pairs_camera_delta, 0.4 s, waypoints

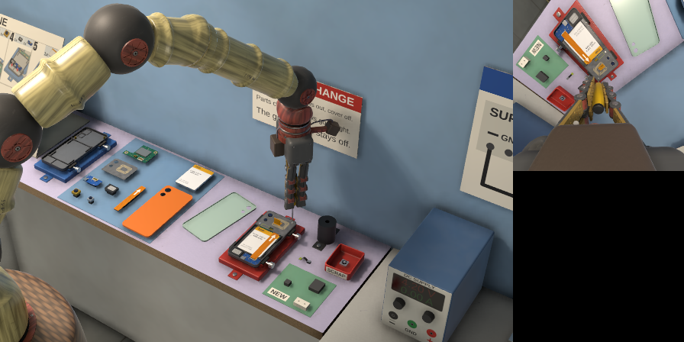R 77 53 1812, 1 77 64, -29 -61 74, 15. Camera 1280, 0 -78 -62

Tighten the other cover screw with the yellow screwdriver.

position x=+0 y=+6 z=+5 rotation rx=+0.0 ry=+0.1 rz=+0.0 grip=-15
